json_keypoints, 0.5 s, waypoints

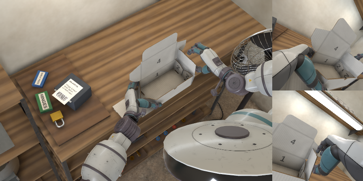R 490 -557 1001, 68 -7 -73, 71 -20 68, 52, tips 21 22 153, 30 94 154, 6 94 155. L 534 -328 899, -8 -91 -41, -99 11 -4, 119, tips 22 15 150, 30 -131 149, 6 -129 154. Base. Camera 26 310 2158, 37 -40 -84, -68 -74 5
{"right": {"points": [408.4, -548.0, 1088.8, 464.2, -549.8, 976.7, 515.1, -563.9, 1025.3], "thumb": [21.0, 22.0, 153.4], "index": [29.8, 94.2, 154.4], "middle": [5.9, 94.2, 154.6]}, "left": {"points": [544.0, -219.5, 948.5, 465.3, -321.0, 896.1, 603.4, -335.9, 902.1], "thumb": [22.0, 15.0, 149.8], "index": [30.1, -131.3, 149.4], "middle": [6.3, -128.6, 154.3]}, "base": [0.0, 0.0, 0.000]}

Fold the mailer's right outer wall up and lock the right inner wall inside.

{"right": {"points": [430.7, -539.2, 1083.9, 472.1, -532.8, 965.8, 524.9, -562.3, 1004.6], "thumb": [22.3, 22.9, 152.7], "middle": [5.9, 94.3, 154.6]}, "left": {"points": [544.3, -220.1, 947.6, 470.1, -321.9, 895.6, 598.6, -335.9, 900.5], "thumb": [19.5, 8.0, 150.8], "index": [30.2, -129.0, 149.7], "middle": [5.8, -113.4, 155.4]}, "base": [-0.1, 0.1, 0.000]}
